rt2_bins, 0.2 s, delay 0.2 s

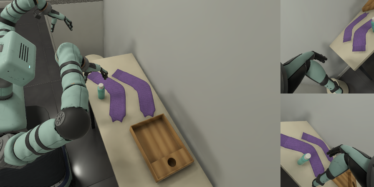R 477 -2 1034, 0 -1 -100, 100 7 0, 80, tips 13 -7 104, 18 85 105, 3 86 105. L 401 392 1046, 0 0 -100, -100 0 0, 81, tips 13 10 103, 18 -89 104, 3 -90 105. Base. Camera 352 -586 1690, 35 52 -78, 91 -40 14

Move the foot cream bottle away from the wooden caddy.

0 138 140 107 128 127 149 54 128 131 129 128 126 128 128 128 128 128 128 128 128 128 128 0 128 128 128 128 128 128 128 128 128 128 128 128
